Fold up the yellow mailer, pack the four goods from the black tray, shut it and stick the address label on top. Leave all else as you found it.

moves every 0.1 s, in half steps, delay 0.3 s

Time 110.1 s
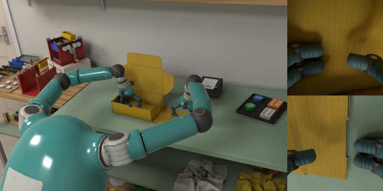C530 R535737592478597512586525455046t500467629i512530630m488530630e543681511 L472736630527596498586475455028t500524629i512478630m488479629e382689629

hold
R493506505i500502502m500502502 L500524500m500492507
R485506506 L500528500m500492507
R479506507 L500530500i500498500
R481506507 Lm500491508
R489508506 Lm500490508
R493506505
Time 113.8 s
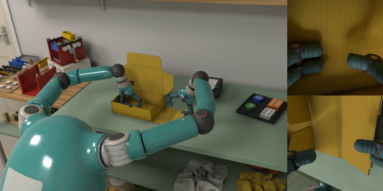C530 R527723595453585525575553460058t500468630i512531630m488554635e544680508 L472736630527596498586475455029t500524629i512477631m488478630e382688629

R525518490492500487500m500478493
R529532489492500485500m500490496 Lm500483509
R519548493492502485500m500506501
R508554499494500487500t500500499m500512503 Lm500482509
R504548501494500489500m500512503
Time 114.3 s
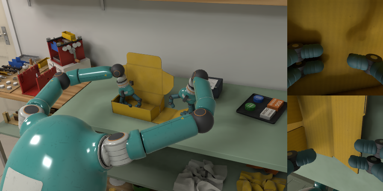C530 R531725593461590520579544458041t500467631i512531630m488519628e544679508 L472736630527596498586475455028t500524629i512477631m488478630e382688629

R495536505495500493500
R478518514 Lm500482509
R471498519502500502500
R471482519505500509500 Lm500482509
R476468516509500517500
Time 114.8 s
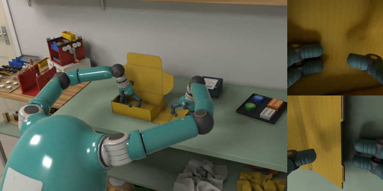C530 R532736592470594515583534456046t500468630i512531630m488530631e544682510 L472736630527596498586475455029t500524629i512477631m488478630e382688629

R484456513512500524500
R486446512514500526500
R480442515512500524500 Lm500481509
R471438519509500517500
R459434525504500510500e491476518
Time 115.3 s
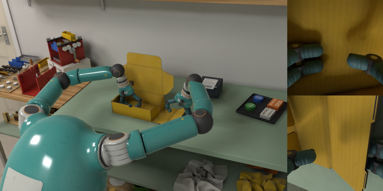C530 R525728596458588523578548459047t500467630i512531630m488531631e544682509 L472736630527596498586475455029t500524629i512477631m488478630e382688629

R448436530501500506500i500499500
R437442538500500502500
R430452543
R422466547m500499499
R420482547
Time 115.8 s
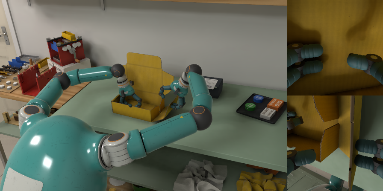C530 R514710602448581527571559461048t500467630i512532631m488532631e542677515 L472736630527596498586475455029t500524629i512477631m488477630e382688629

R424500544498500498500i500498500
R439516536497500494500e476490542
R456526527496500490500
R473532518494500489500
R484536513492500487500
